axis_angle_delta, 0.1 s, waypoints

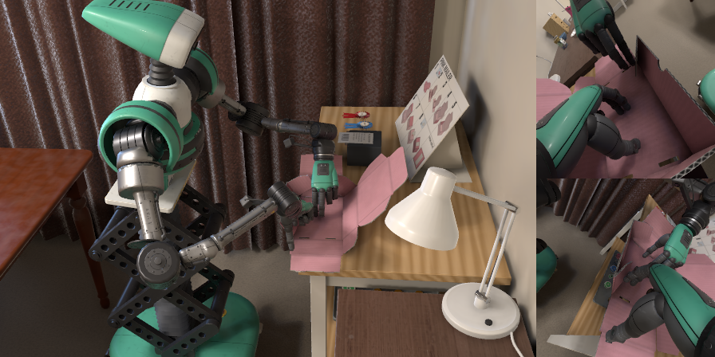R 399 -121 836, 9 4 -99, 7 100 5, 88, tips 15 -5 125, 23 97 126, 6 99 125, -10 41 66, -21 40 59. L 454 40 817, 0 0 -100, -6 100 0, 50, tips 15 -14 124, 24 -80 125, 6 -80 125, -10 -40 66, -21 -39 60. Base. Camera 560 -1391 1798, -15 84 -52, 99 14 -5

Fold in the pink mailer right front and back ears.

right position: 0.2 -0.1 -0.1; rotation: 0.93 0.34 0.15 0.1; gripper: 8.9; thumb: 0.0 0.0 0.0; index: 0.1 0.2 -0.1; middle: 0.0 0.0 0.0; ring: 0.0 0.0 0.0; little: -0.1 0.0 -0.2
left position: 0.0 0.2 -1.4; rotation: -0.79 0.36 0.49 0.6; gripper: 4.9; thumb: -0.3 -0.4 0.0; index: 0.0 -0.2 0.0; middle: 0.0 -0.3 0.1; ring: -0.1 0.0 0.0; little: 0.0 0.0 0.0
base: 0.0 0.0 0.0
